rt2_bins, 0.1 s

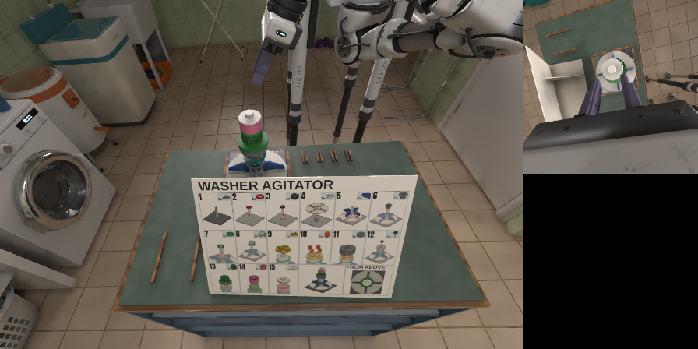R 510 -292 367, 0 -42 -91, -100 -1 0, 33. Base. Camera 996 -269 627, -62 -5 -78, 0 100 -7

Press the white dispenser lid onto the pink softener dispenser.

1 128 128 128 128 128 128 179 128 128 128
